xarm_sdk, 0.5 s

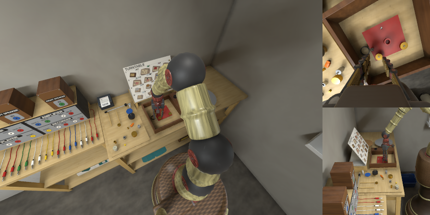R 528 -31 91, -1 0 -100, -34 -94 1, 41. Base. Camera 45 160 899, 54 -24 -80, -41 -91 0
arm.set_servo_cartesian([528.3, -30.5, 90.8, 179.6, 0.4, -20.0])
arm.set_gripper_position(263)
base.move(0.0, 0.0, 0.0)

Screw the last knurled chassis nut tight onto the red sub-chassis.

arm.set_servo_cartesian([546.8, 31.3, 111.8, 179.6, 0.6, 10.8])
